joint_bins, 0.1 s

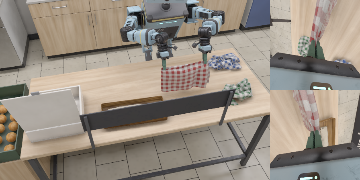R joints 132 24 -83 70 79 -87 -44, 692 -163 237, 42 1 -91, 91 -1 42, 3. L joints 138 19 -95 67 87 -82 -42, 690 129 234, 41 0 -91, -91 1 -41, 4. Torso joints 364. Base. Camera 1966 -582 1386, -69 11 -71, 19 98 -3

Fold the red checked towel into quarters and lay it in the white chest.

127 129 127 132 128 129 131 0 127 130 127 134 127 129 132 12 130 128 128 128
